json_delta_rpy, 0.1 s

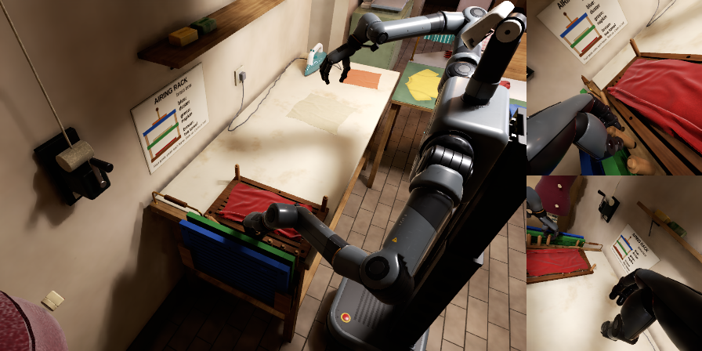R 500 -257 1261, 0 0 -100, 81 58 0, 40, tips 17 19 124, 26 75 125, 6 75 125, -15 75 121. L 519 327 935, -1 0 -100, -99 17 1, 10, tips 17 -33 123, 25 -61 124, 6 -59 125, -14 -43 56. Base. Camera 169 935 1885, 35 -64 -69, -88 -48 0

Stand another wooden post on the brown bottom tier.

{"left": {"position": {"x": -0.1, "y": -2.6, "z": 10.6}, "grip": 0.00}}
